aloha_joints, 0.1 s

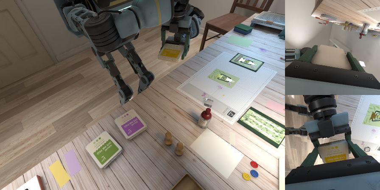R joints 127 10 -81 95 94 -100 151, 465 15 914, 0 -1 -100, 91 42 0, 93. L joints 75 41 -65 123 -151 11 -154, 480 -18 885, 42 -91 0, 91 42 1, 94. Torso joints 311. Camera 868 -485 1285, -55 39 -74, 65 75 -9
[1.302, 0.714, -1.126, 2.139, -2.642, 0.195, -2.694, 0.85, 2.211, 0.182, -1.408, 1.661, 1.646, -1.746, 2.627, 0.85, 0.311]

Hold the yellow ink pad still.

[1.301, 0.714, -1.127, 2.140, -2.642, 0.191, -2.695, 0.75, 2.190, 0.227, -1.356, 1.673, 1.675, -1.711, 2.600, 0.75, 0.311]
